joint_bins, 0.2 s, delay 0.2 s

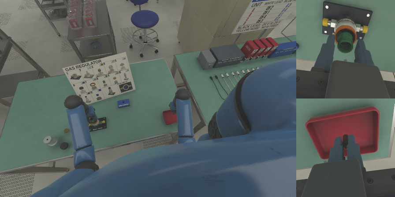R joints 24 -11 111 0 -100 -14, 342 -329 71, 0 0 -100, -17 -99 0, 11. L joints -3 9 98 0 -107 -7, 487 193 116, 0 0 -100, -17 -98 0, 38. Torso joints 794. Base. Camera 91 -25 882, 45 -19 -87, -39 -92 0

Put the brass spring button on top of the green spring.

128 128 128 128 128 128 0 135 130 131 128 123 121 111 128 128 128 128
